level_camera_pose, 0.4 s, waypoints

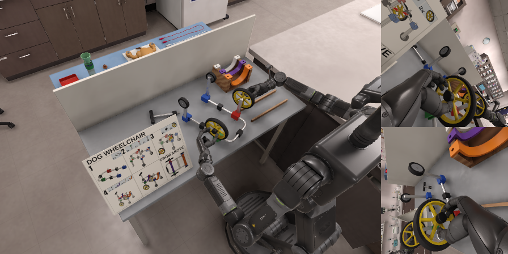R 360 1018 971, -64 1 -77, -58 65 49, 35, tips 14 24 124, 23 76 125, 6 72 124, -10 41 59, -22 40 54. L 145 1017 711, 64 0 77, 77 -9 -64, 37, tips 15 -21 124, 24 -73 126, 6 -72 126, -10 -40 66, -21 -39 59. Base. Camera 1179, 3 81 59, 100 -3 0
R590755493436501423442565549035t500500500i500500500m500500500r500500500l500500500 L536754428564500577577491436037t500500500i500500500m500500500r500500500l500500500 B500500500

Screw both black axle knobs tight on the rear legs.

R590755493436501423443565549036t500499500i500497500m500501501r500498505l501498506 Lt500501500r500500499
